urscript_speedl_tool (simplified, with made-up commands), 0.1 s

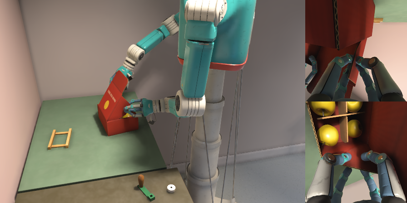R -193 582 1266, -51 84 -21, -83 -40 39, 30, tips 0 -22 123, 22 0 123, 0 22 123, -22 0 123. L -123 608 1098, -99 12 2, 8 73 -68, 3, tips 0 7 123, 10 0 124, 0 -10 124, -8 0 123. Base. Camera 733, 0 46 89, 100 0 0

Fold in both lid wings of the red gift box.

right: speedl(in_tool([-0.025, -0.022, -0.070, 0.00, 0.00, 0.00]), a=5)
right: rq_move(193)
right: set_thumb([0.000, 0.000, 0.000])
right: set_index([0.000, 0.000, 0.000])
right: set_middle([0.000, 0.000, 0.000])
right: set_ring([0.000, 0.000, 0.000])
left: speedl(in_tool([0.000, 0.000, 0.000, 0.00, 0.00, 0.00]), a=5)
left: rq_move(255)
left: set_thumb([0.000, 0.000, 0.000])
left: set_index([0.000, 0.000, 0.000])
left: set_middle([0.000, 0.000, 0.000])
left: set_ring([0.000, 0.000, 0.000])
set_base([0.000, 0.000, 0.00])
